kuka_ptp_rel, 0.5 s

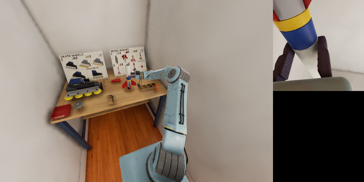R joints 38 57 38 80 41 84 -151, 691 -2 168, 26 97 0, -97 26 0, 40. Torso joints 382. Camera 19 158 616, 70 -24 -67, -32 -95 0

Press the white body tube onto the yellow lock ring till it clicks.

PTP_REL {A1 -0.11, A2 0.22, A3 -0.07, A4 -0.36, A5 -0.40, A6 0.34, A7 0.22}
GRIP(52.8)
